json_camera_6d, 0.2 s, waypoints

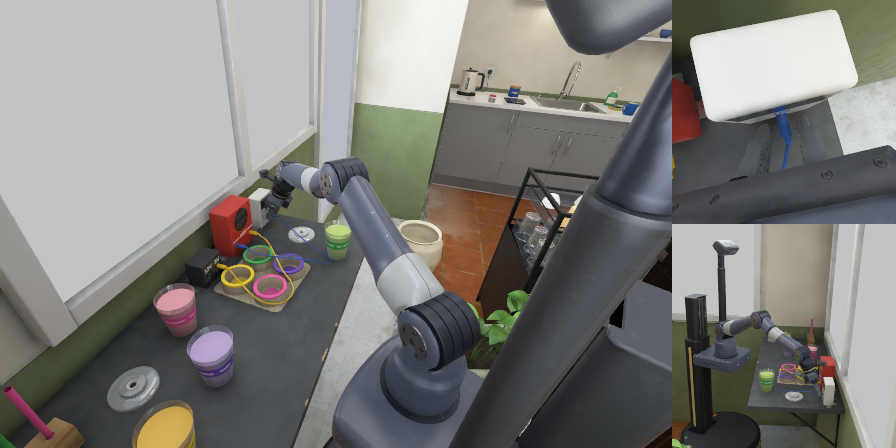R -237 -40 1184, -40 56 73, 29 -67 68, 30. Base. Camera 673, 5 -84 -55
{"arm": {"position": [-0.237, -0.040, 1.184], "rotation": [-0.870, -0.482, -0.106, 0.291, -0.674, 0.678], "gripper": 0.030}, "base": [0.000, 0.000, 0.000]}

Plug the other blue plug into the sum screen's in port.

{"arm": {"position": [-0.233, -0.044, 1.179], "rotation": [-0.865, -0.490, -0.106, 0.296, -0.670, 0.681], "gripper": 0.030}, "base": [0.000, 0.000, 0.001]}
